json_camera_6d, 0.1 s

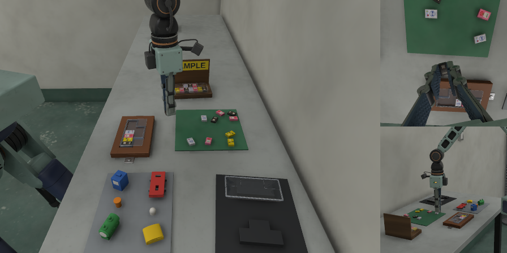R -59 -58 739, 1 80 60, 34 56 -75, 15. Camera 1272, 0 -80 -60
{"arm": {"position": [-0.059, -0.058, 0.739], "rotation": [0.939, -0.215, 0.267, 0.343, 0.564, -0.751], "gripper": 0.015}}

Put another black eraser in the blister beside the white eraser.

{"arm": {"position": [-0.110, -0.047, 0.728], "rotation": [0.968, -0.150, 0.201, 0.251, 0.583, -0.773], "gripper": 0.012}}
